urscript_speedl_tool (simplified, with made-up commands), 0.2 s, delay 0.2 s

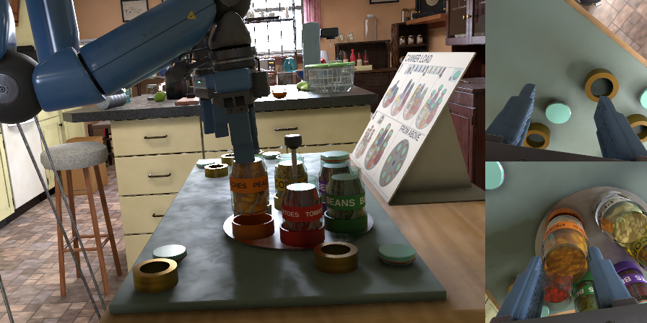R -3 144 765, 8 100 -1, 15 0 99, 48. L -70 160 1127, 3 100 0, -38 1 92, 65. Base. Camera 290, -1 20 98, 100 7 0

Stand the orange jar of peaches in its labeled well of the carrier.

right: speedl(in_tool([0.000, 0.000, 0.000, 0.00, 0.00, 0.00]), a=5)
right: rq_move(145)
left: speedl(in_tool([-0.051, 0.255, 0.071, 0.00, 0.03, -0.24]), a=5)
left: rq_move(78)
set_base([0.000, 0.000, 0.00])
